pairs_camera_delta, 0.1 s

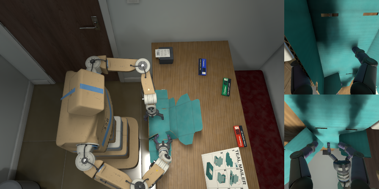R 135 289 1454, 1 -43 90, -100 2 2, 55, tips 0 -46 146, 0 26 147. L 85 181 1544, 13 51 85, 99 -7 -11, 107, tips 0 65 145, 0 -58 147. Base. Camera 1501, -3 -39 -92

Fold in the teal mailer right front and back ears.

R: position x=+1 y=-17 z=+9 rotation rx=-1.6 ry=+0.2 rz=+0.0 grip=+17 thumb thumb_x=+0 thumb_y=-8 thumb_z=+0 index index_x=+0 index_y=+13 index_z=+0 | L: position x=-2 y=+3 z=+8 rotation rx=-0.1 ry=-2.5 rz=+1.5 grip=-15 thumb thumb_x=+0 thumb_y=-7 thumb_z=+2 index index_x=+0 index_y=+1 index_z=+0 | base forward=+0 left=+0 turn_left=+0.0
